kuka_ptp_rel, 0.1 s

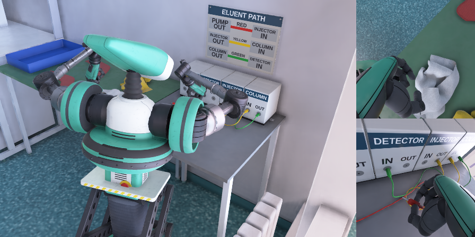R joints 94 28 -79 91 -130 104 -53, 612 -101 895, 19 22 -96, 42 -90 -13, 0, tips 18 36 106, 19 57 108, 7 45 63, -10 42 56, -22 42 51. L joints 91 65 -64 84 73 -103 165, 584 436 936, 57 -18 -80, 65 -49 58, 14, tips 17 -27 107, 17 -68 108, 7 -44 74, -10 -41 66, -21 -39 60. Torso joints 176. Base. Camera -823 -428 1677, 82 24 -52, 29 -96 2

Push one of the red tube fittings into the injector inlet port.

R: PTP_REL {A1 2.53, A2 1.39, A3 -2.95, A4 -1.66, A5 4.01, A6 0.40, A7 5.47}
L: PTP_REL {A1 0.14, A2 0.06, A3 0.08, A4 0.09, A5 0.04, A6 -0.14, A7 0.01}
L: GRIP(13.9)
SET_torso({t1 -0.9})
